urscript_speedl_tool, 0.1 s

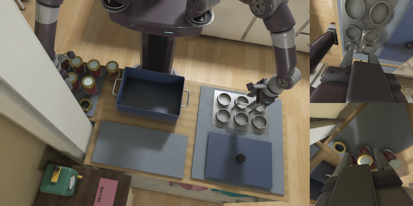R -359 957 492, 0 100 1, -80 -1 60, 72. L 456 942 417, -17 99 3, -17 1 -98, 46. Base. Camera 1080, 4 92 39, 100 -4 0

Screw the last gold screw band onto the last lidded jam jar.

speedl(in_tool([0.032, -0.235, 0.060, 0.02, 0.00, -1.17]), a=5) # right
rq_move(59) # right
speedl(in_tool([0.003, -0.002, 0.000, 0.00, 0.00, 0.00]), a=5) # left
rq_move(131) # left
set_base([0.000, 0.000, 0.00])
